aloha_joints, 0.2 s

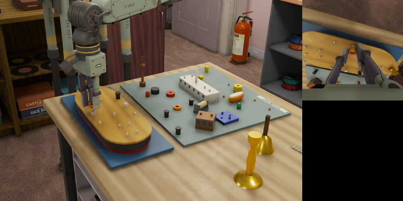R joints -13 105 94 89 75 87 4, 699 -292 97, 0 0 -100, -98 -20 0, 24. Torso joints 584. Base. Camera 1593 -656 587, -75 47 -46, 53 85 0
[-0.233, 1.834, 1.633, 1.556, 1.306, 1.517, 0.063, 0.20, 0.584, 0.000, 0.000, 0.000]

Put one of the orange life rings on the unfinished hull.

[-0.235, 1.826, 1.639, 1.564, 1.314, 1.505, 0.059, 0.13, 0.584, 0.000, 0.000, 0.000]
